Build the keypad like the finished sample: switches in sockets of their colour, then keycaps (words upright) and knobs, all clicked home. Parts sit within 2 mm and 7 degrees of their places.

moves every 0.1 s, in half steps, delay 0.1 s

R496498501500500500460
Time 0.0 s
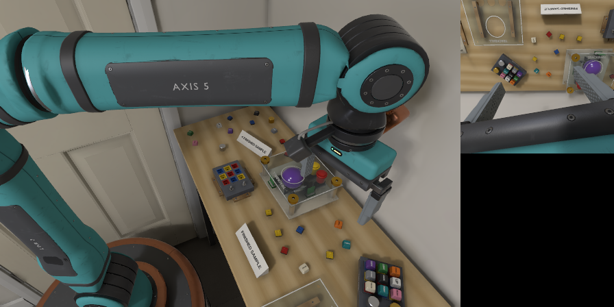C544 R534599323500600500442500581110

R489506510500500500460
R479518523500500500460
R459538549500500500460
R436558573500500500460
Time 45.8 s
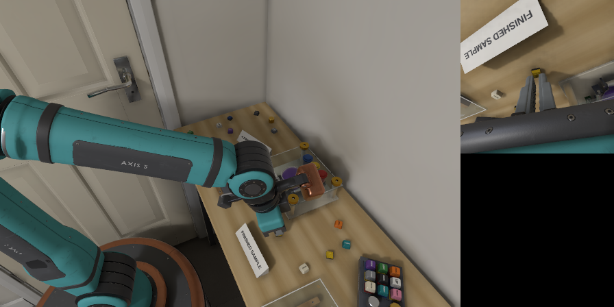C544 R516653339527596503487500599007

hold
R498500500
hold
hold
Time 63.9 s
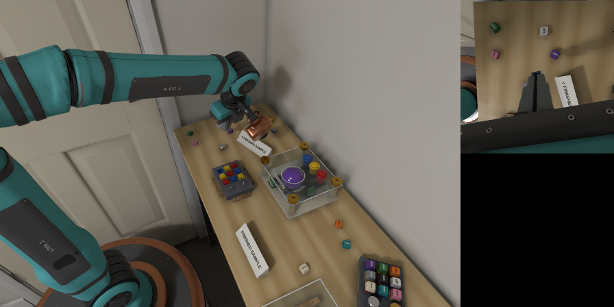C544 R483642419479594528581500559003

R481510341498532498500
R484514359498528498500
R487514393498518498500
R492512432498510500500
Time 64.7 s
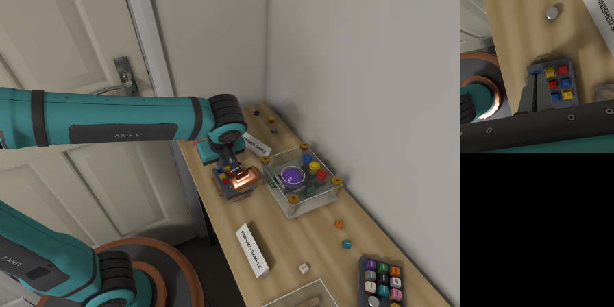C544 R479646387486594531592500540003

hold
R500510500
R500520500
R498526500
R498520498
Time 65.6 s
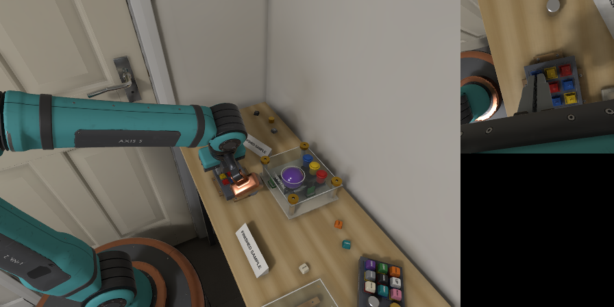C544 R479652387486594532592500540003

R500512498
R500500498
R498498498
R498496498
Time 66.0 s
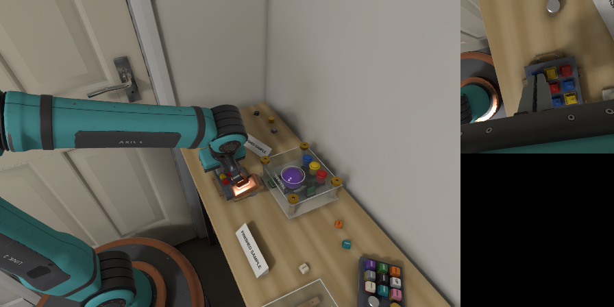C544 R479652387486593532592500540003

hold
hold
hold
R500496500500500500510
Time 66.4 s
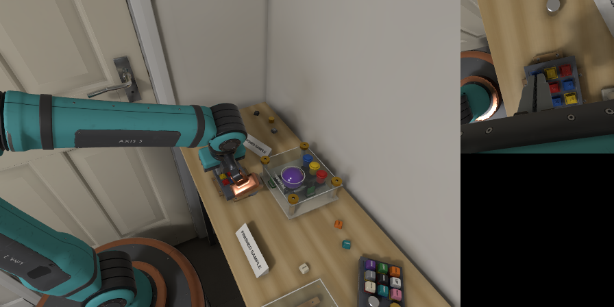C544 R479652386486594531592500540003

R500496500500500500506
hold
R498498498
R498496498
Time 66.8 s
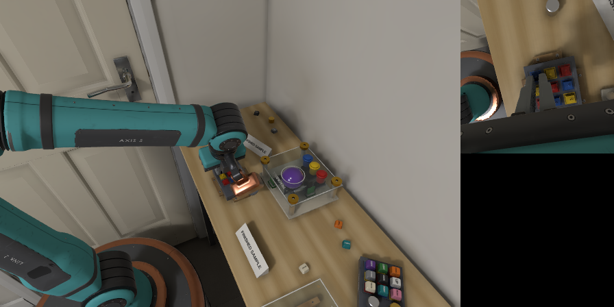C544 R480651387486594531592500540007

R498480498
R496462503
R485460519498494498500
R469470537493486497540
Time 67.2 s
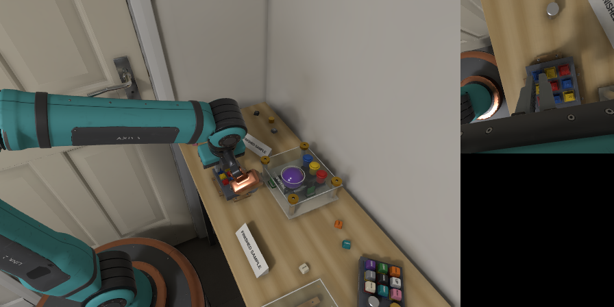C544 R479647387486594531592500540007

R451482560487474494540
R437486575484462490540
R430488584482456489540
R429492588484454486540
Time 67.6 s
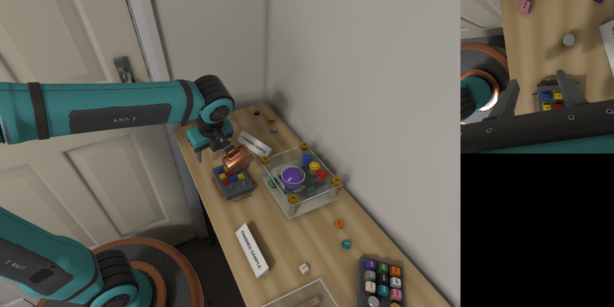C544 R470644398486597521583500555071

R429498588484454486525
R429506590485454484500
R427516590485452482500
R429524588487454482500
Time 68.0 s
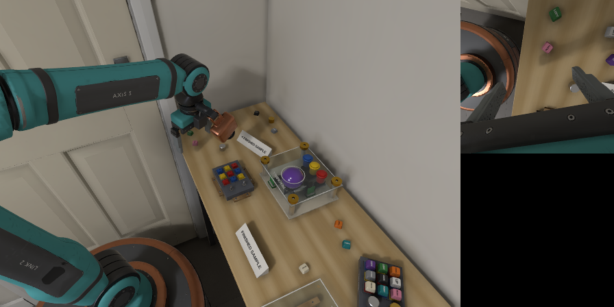C544 R458644413492599507564500576106

R439528574490462485500
R454526558495474491500
R473516533
hold
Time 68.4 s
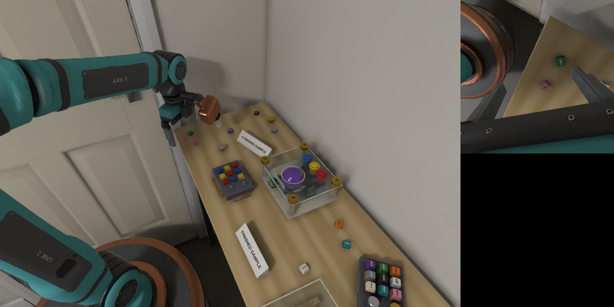C544 R447649426500600499546501589106

hold
hold
hold
R500520498
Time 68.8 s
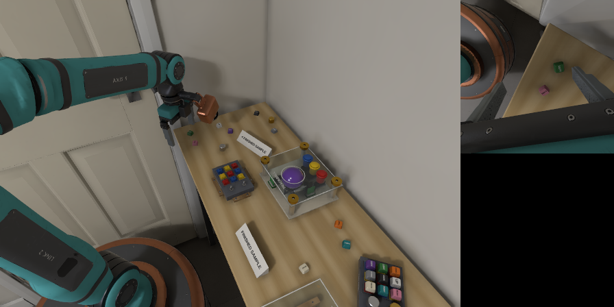C544 R447650427500600500546500589106

R498538498500498500500
R498546498
R498534500
R500518498
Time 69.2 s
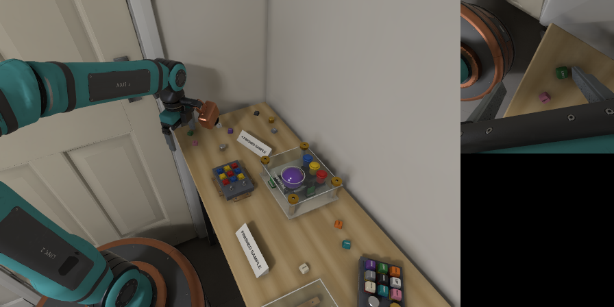C544 R447656427500600500545500589106

hold
hold
hold
R498496498500500500460
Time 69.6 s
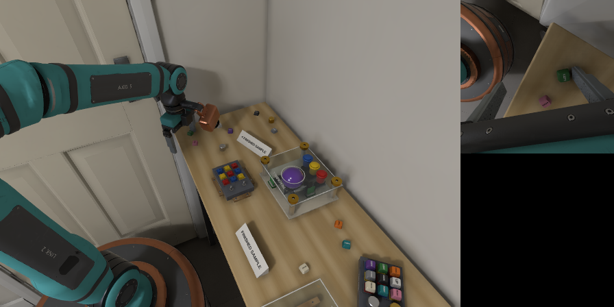C544 R447658427500600500545500589106

R498496498500500500460
R500498498500500500460
R500498498500500500460
R500498500500500500460
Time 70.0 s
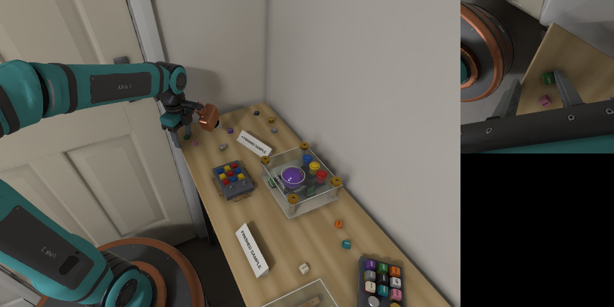C544 R447658427500600500545500589043

R498498500500500500468
hold
R500500498
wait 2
R500484498
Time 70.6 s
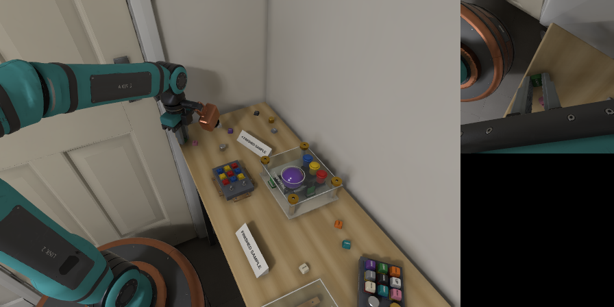C544 R447657427500600500545500589016

R501468496500502500500
R512456484500506500500
R529454467500514500500
R558448441500532500500
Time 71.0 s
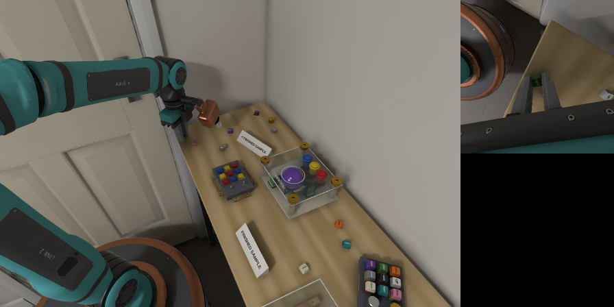C544 R448652426500600499547501588016

R582442416500548498500
R601454395500558498500
R608472386500562498500
R612494386498564498500
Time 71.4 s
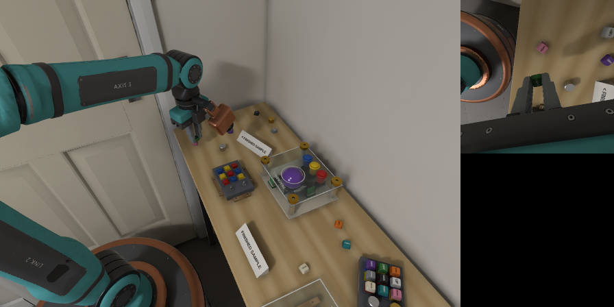C544 R463644411499600501570500571016

R608506388498560498500
R591514407498546498500
R566514431498530498500
R537516462498516498500
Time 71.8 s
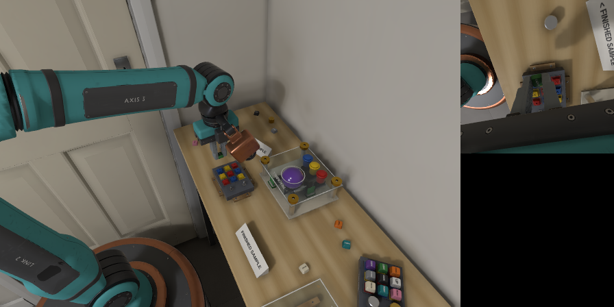C544 R481645393499600501590500544016

R516514483
R501510496
hold
R498500498
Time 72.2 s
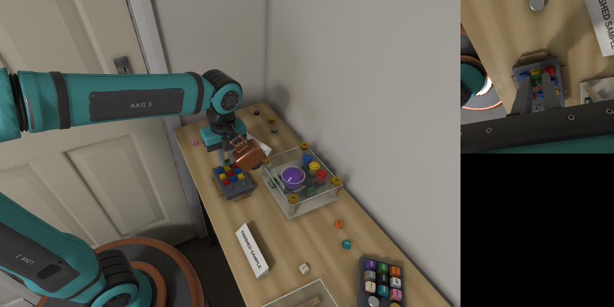C544 R484647390500600500592500540016

hold
hold
R498506498
R498512498
